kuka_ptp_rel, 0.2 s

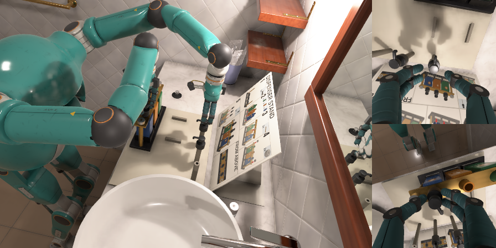R joints 122 34 -64 102 -76 100 -160, 386 49 167, 0 0 -100, 23 97 0, 27, tips 0 -22 145, 12 22 147, -12 22 147. L joints 136 42 -105 64 -58 84 140, 602 84 162, 1 0 -100, -10 100 0, 42, tips 0 30 146, 12 -29 147, -12 -29 146. Torso joints 411. Base. Camera 583 -647 773, -5 73 -68, 98 18 12

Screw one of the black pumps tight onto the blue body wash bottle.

R: PTP_REL {A1 -0.51, A2 -0.01, A3 -0.33, A4 0.42, A5 -0.55, A6 -0.43, A7 -0.07}
R: GRIP(10.4)
R: SET_thumb({thumb_x 0.0, thumb_y 0.5, thumb_z -1.0})
R: SET_index({index_x 0.0, index_y -0.1, index_z -0.9})
R: SET_middle({middle_x 0.0, middle_y -0.9, middle_z -0.9})
L: PTP_REL {A1 -0.02, A2 -0.03, A3 0.00, A4 -0.05, A5 0.00, A6 0.01, A7 -0.03}
L: GRIP(41.6)
